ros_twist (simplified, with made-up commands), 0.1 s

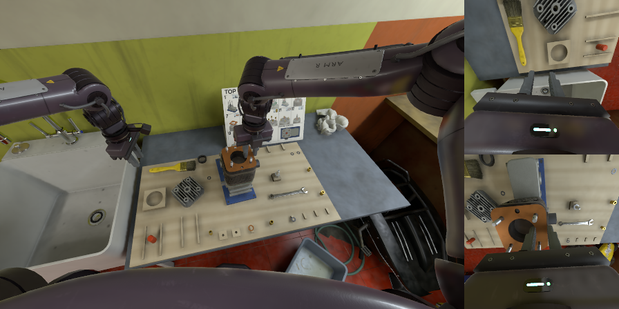R 509 -37 1020, 0 0 -100, 30 -95 0, 23. L 480 361 992, 1 -1 -100, -100 -4 -1, 30. Base. Head 3 52. Camera 132 6 1495, 61 3 -79, 5 -100 0

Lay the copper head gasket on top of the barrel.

right_twist: {linear: {x: 0.002, y: 0.000, z: -0.022}, angular: {x: 0.00, y: 0.00, z: 0.00}}
right_gripper: {position: 0.000}
left_twist: {linear: {x: 0.000, y: 0.000, z: 0.000}, angular: {x: 0.00, y: 0.00, z: 0.00}}
left_gripper: {position: 0.030}
cmd_vel: {linear: {x: 0.000, y: 0.000}, angular: {z: 0.00}}
head: {pan: 0.00, tilt: 0.00}
